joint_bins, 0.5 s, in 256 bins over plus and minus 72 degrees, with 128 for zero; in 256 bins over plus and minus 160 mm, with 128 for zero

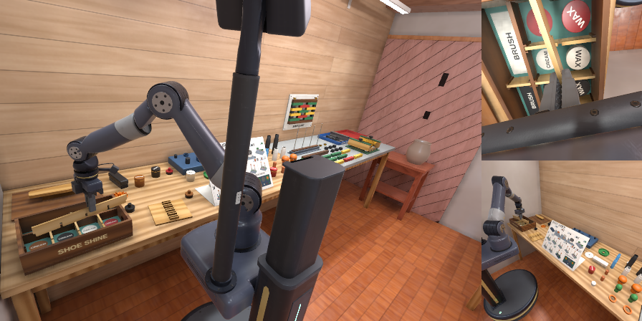R joints -47 48 72 0 60 -57, 423 386 130, 0 0 -100, -97 -24 0, 5. Torso joints 505. Base. Camera -440 472 688, 69 -61 -39, -61 -78 12

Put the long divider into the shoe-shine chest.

125 133 119 128 133 128 0 128 128 128 128
